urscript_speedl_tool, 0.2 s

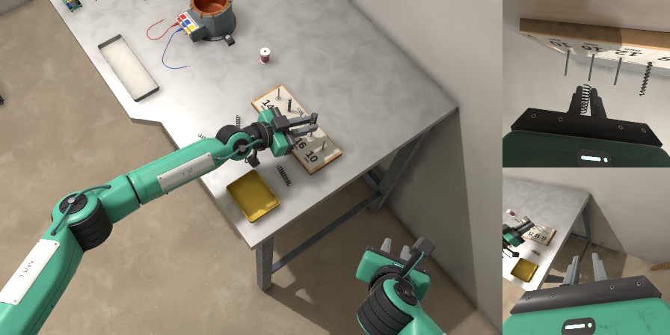R 250 887 242, 31 70 64, 91 -1 -42, 24. L 123 1042 602, 89 26 37, -39 0 92, 16. Camera 1131, -2 91 42, 100 2 0

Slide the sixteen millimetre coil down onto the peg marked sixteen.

speedl(in_tool([0.000, 0.000, 0.000, 0.00, 0.00, 0.00]), a=5) # right
rq_move(199) # right
speedl(in_tool([0.038, -0.004, 0.021, 0.00, 0.00, 0.00]), a=5) # left
rq_move(227) # left
